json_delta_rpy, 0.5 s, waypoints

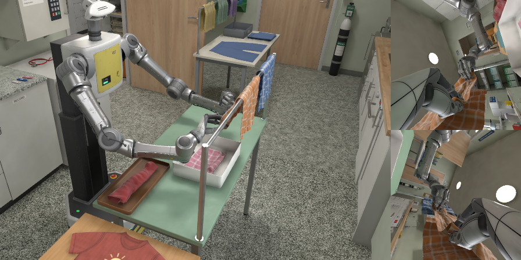R 805 -83 1081, 81 58 -1, -50 71 49, 0, tips 17 40 135, 25 55 136, 8 53 136, -12 52 132. L 806 92 1069, 82 -58 -2, 50 72 -49, 0, tips 17 -42 135, 26 -53 135, 6 -52 136, -11 -51 132. Base. Camera 1185 -1383 1847, -32 80 -51, 92 39 4

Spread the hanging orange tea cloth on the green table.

{"right": {"position": {"x": -31.9, "y": -1.3, "z": 23.6}, "rotation": {"roll": 10.4, "pitch": 13.4, "yaw": 3.8}, "thumb": {"thumb_x": 3.8, "thumb_y": 31.9, "thumb_z": -14.6}, "index": {"index_x": -4.7, "index_y": -17.7, "index_z": -7.9}, "middle": {"middle_x": -2.7, "middle_y": -10.7, "middle_z": -5.9}, "ring": {"ring_x": 0.0, "ring_y": 0.3, "ring_z": -0.1}}, "left": {"position": {"x": -32.7, "y": 2.1, "z": 28.2}, "rotation": {"roll": -10.5, "pitch": 13.3, "yaw": -4.0}, "thumb": {"thumb_x": 3.6, "thumb_y": -30.8, "thumb_z": -14.4}, "index": {"index_x": -5.4, "index_y": 16.9, "index_z": -7.7}, "middle": {"middle_x": -0.9, "middle_y": 9.9, "middle_z": -5.6}, "ring": {"ring_x": 0.0, "ring_y": -0.8, "ring_z": 0.0}}, "base": {"forward": 0.0, "left": 0.2, "turn_left": 0.0}}
